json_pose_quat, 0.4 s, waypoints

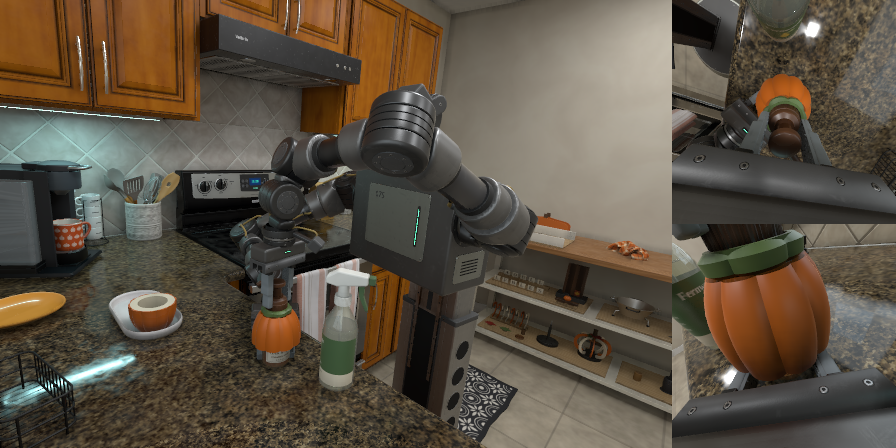R 477 23 23, 40 84 -36, 90 -43 -1, 57. L 480 22 150, 0 0 -100, 96 28 0, 41. Base. Camera 810 639 480, -59 -77 -23, -80 59 8
{"right": {"position": [0.477, 0.023, 0.023], "rotation": [0.304, -0.700, -0.438, -0.475], "gripper": 0.057}, "left": {"position": [0.480, 0.022, 0.150], "rotation": [0.001, -0.601, -0.799, 0.002], "gripper": 0.041}, "base": [0.000, 0.000, 0.000]}

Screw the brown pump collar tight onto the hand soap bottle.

{"right": {"rotation": [0.304, -0.697, -0.441, -0.477], "gripper": 0.048}, "left": {"position": [0.480, 0.023, 0.150], "rotation": [-0.003, -0.655, -0.756, 0.000], "gripper": 0.032}, "base": [0.001, 0.000, 0.000]}
